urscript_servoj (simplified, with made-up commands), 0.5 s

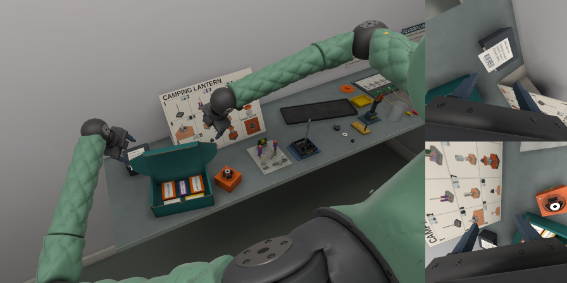R joints 87 23 -101 107 55 -71 -11, 770 84 1108, 46 10 -88, -86 -20 -47, 78. L joints 38 51 -33 95 69 -78 -107, 851 417 1073, 32 -31 -90, 68 -59 44, 78. Torso joints 885. Base. Camera 22 327 1805, 68 -22 -70, -40 -91 -10
right: servoj([1.5173, 0.4082, -1.7700, 1.8673, 0.9599, -1.2477, -0.1918])
right: rq_move(74)
left: servoj([0.6615, 0.8918, -0.5706, 1.6524, 1.2023, -1.3581, -1.8687])
left: rq_move(73)
set_torso([0.885])
set_base([0.000, 0.000, 0.0000])

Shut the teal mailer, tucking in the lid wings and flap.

right: servoj([1.4858, 0.3974, -1.7982, 1.8542, 0.9130, -1.2259, -0.1649])
left: servoj([0.6530, 0.8809, -0.5721, 1.6847, 1.1900, -1.3332, -1.8667])
set_base([0.000, 0.000, -0.0003])
